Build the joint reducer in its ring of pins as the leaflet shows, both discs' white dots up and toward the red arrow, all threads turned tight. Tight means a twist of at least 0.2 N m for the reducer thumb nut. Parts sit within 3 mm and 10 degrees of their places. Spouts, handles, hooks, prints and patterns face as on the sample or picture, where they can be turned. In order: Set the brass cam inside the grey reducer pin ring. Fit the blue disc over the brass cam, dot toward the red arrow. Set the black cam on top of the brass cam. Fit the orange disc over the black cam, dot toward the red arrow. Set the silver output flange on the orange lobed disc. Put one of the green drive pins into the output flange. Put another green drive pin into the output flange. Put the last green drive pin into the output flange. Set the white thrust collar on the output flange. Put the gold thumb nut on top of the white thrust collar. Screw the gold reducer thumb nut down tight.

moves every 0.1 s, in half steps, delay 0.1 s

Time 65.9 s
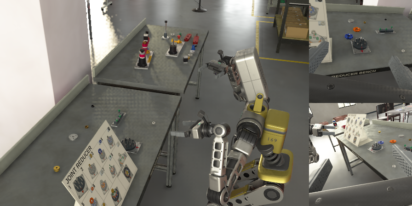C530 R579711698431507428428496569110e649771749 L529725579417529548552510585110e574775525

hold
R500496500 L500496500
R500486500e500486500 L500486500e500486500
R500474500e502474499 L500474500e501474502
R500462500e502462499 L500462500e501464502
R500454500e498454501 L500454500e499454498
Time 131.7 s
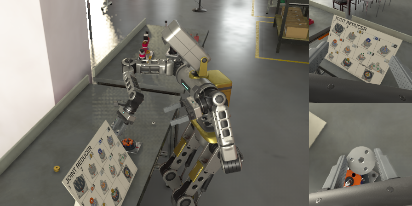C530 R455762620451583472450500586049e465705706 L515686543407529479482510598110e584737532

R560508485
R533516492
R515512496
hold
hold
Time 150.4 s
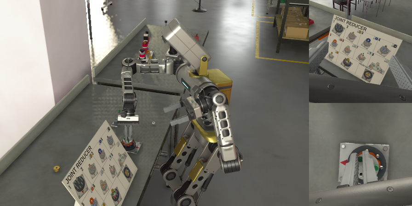C530 R469769613500589454400500500009e466706709 L515686543407529479482510598110e584737533

hold
hold
R500502502500500500507
hold
hold
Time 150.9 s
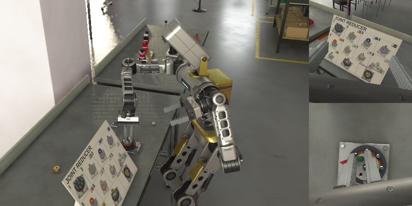C530 R469770613500589454400500500016e466706709 L515687543407529479482510598110e584737533

hold
R500488498
R500468498
R496460520500506500500
R485468557500516500500
R479482588500522500511
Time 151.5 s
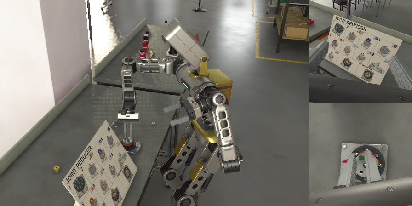C530 R469765614499589454400500502016e466704711 L515687542407529479482510598110e584737533

R475494602500526500500e524488600
R475500606500528498500e532490601
R474502608502528498500
R474504608502528500500
R474508608500528500500
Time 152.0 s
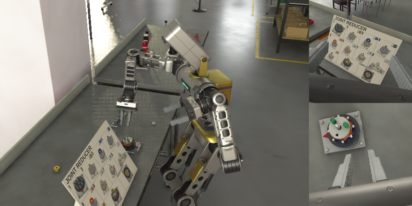C530 R462762641488589456403500526027e473701737 L515686543407529479482510598110e584737533

R474506608500528500500
R474504608502528500500
R474504608502528500500
R474506608500528500500
R475506606500526500500
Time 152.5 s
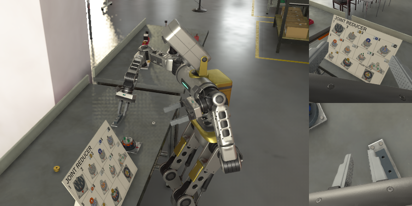C530 R455764671477589461414500550027e491703760 L515686543407529480482510598110e584737533

R476504598500524498500
R480504582502522498500
R484502561502516500500
R492502535500510500500
R496502514500504500500
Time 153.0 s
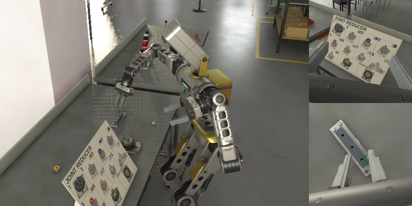C530 R449765695470589466426500567027e508704771 L515686543407529480482510598110e584737533

hold
hold
hold
R500510500
R500522502
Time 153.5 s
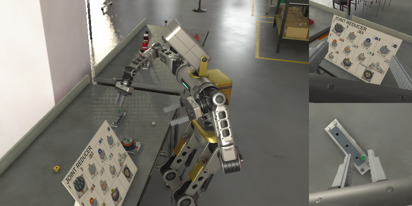C530 R449765696469589467427500569027e509704772 L515686543407529479482510598110e584737533

R500530502
R498532500
R500528500
R500520500
R500512500
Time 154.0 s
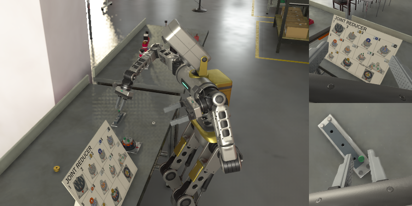C530 R449773697469589467427500569027e507705771 L515686543407529479482510598110e584737533

hold
hold
hold
R500498500500500500480
hold
hold
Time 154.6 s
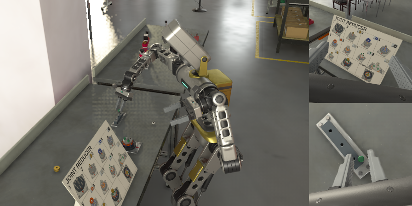C530 R449774697469589467427500569012e507705771 L515686543407529479482510598110e584737533

hold
R500490500
R500470500
R506460481
R517466446
